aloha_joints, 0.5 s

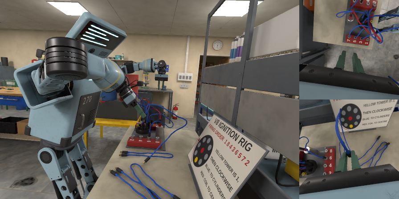R joints 126 46 -108 137 59 -75 90, 437 -157 263, 63 8 -77, 13 -99 1, 13. L joints 140 52 -123 71 -54 91 100, 517 401 352, -1 -26 -96, -100 7 -1, 21. Torso joints 493. Base. Camera 512 -855 455, -7 98 -16, 100 8 5
[2.446, 0.908, -2.150, 1.238, -0.937, 1.594, 1.749, 0.19, 2.193, 0.804, -1.883, 2.383, 1.031, -1.301, 1.563, 0.12, 0.493, 0.000, 0.000, 0.000]

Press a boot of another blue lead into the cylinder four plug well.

[2.443, 0.907, -2.151, 1.238, -0.937, 1.592, 1.748, 0.19, 2.016, 0.408, -1.905, 2.311, 0.828, -1.510, 1.970, 0.00, 0.494, 0.000, 0.000, 0.000]
